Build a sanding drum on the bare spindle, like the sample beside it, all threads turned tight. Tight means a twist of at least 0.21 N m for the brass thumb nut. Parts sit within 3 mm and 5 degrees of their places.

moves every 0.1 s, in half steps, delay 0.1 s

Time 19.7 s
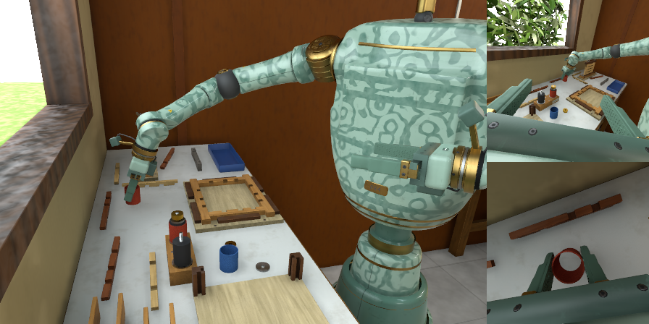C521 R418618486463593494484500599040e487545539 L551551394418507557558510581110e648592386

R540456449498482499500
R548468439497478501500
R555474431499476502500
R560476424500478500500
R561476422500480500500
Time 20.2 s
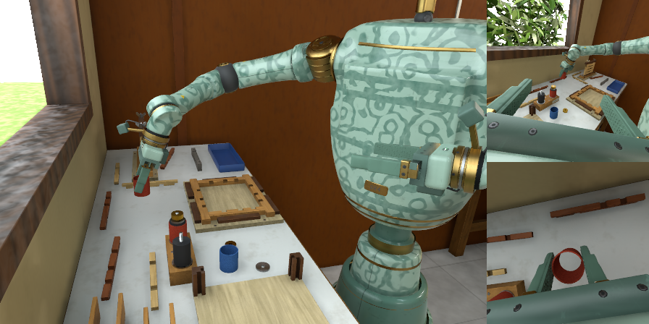C521 R430606471463592487467500594040e486542540 L551551394418507557558510581110e648592386

R563474421500480500500
R563474421498480499500
R563474421497480501500
R563474421499480502500
R563472421500480500500
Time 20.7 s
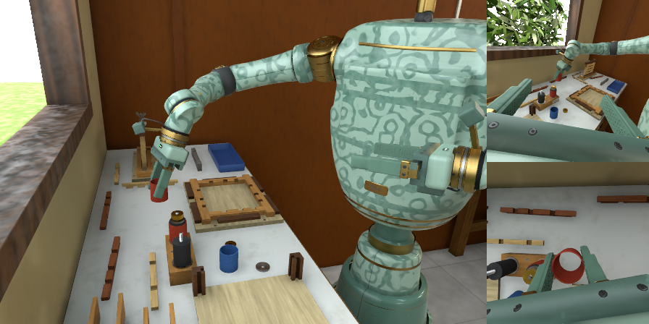C521 R447599450466592479450501587040e483543531 L551551394418507557558510581110e648592386

R563474423500478500500e488496446
R555478431499476502500
R551482438497474501500
R550488440498478499500
R548496441500486500500
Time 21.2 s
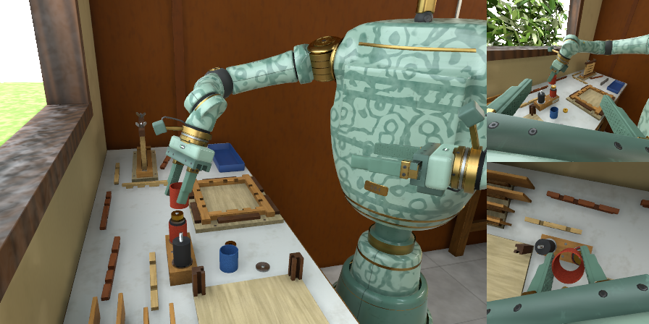C521 R463593430470591472432500574040e481543517 L551551393418507557558510581110e648592386

R536516456500492500500
R522530474
R510522491498498499500
hold
R499500502
